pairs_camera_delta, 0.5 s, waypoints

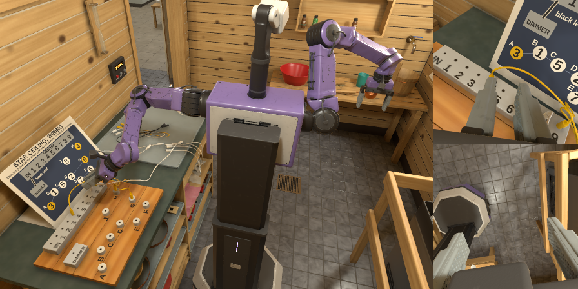R 673 -169 1293, -1 79 62, 97 15 -18, 94. L -497 146 1139, -80 56 22, -21 -60 77, 24. Base. Camera 1023, 1 -79 -62

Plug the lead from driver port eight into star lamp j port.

R: position x=+0 y=+1 z=-1 | L: position x=-79 y=-112 z=+135 rotation rx=+17.7 ry=-0.2 rz=-0.2 | base forward=+0 left=+0 turn_left=+0.0
